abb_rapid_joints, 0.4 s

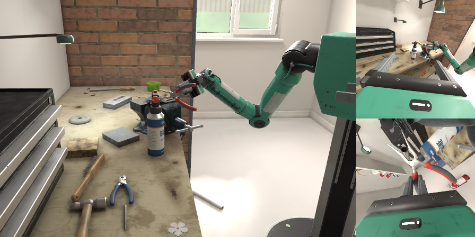R joints -19 25 59 122 -90 53 84, 421 -581 232, 99 12 -2, -9 54 -84, 14. L joints 45 16 -15 107 -83 74 -33, 568 38 374, 4 -100 -7, -100 -3 -4, 110. Torso joints 651. Camera 1328 167 557, -72 -60 -36, -65 76 2
T_ROB_R: MoveAbsJ [-19.1,25.2,59.1,122.5,-89.7,53.1,84.5], vmax, fine, tool0;
T_ROB_R: g_MoveTo 14.0;
T_ROB_L: MoveAbsJ [44.9,16.1,-14.9,107.2,-82.5,73.8,-32.7], vmax, fine, tool0;
T_ROB_L: g_MoveTo 110.0;
Set_torso [650.9];

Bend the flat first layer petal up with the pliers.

T_ROB_R: MoveAbsJ [-18.6,29.9,60.8,119.6,-90.2,54.6,103.4], vmax, fine, tool0;
T_ROB_R: g_MoveTo 0.1;
T_ROB_L: MoveAbsJ [45.0,15.8,-15.2,107.1,-82.8,73.7,-32.6], vmax, fine, tool0;
